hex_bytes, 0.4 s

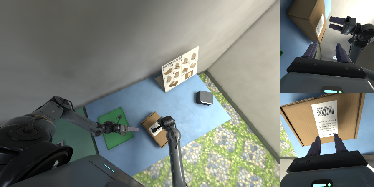R 169 875 76, 3 100 2, -65 0 76, 44. L -30 851 37, 98 21 -7, 21 -98 -2, 60. Base. Camera 1810, 0 93 36, 100 0 0

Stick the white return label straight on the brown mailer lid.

7DB8319A180080080086E8008008008008008005B9800800800
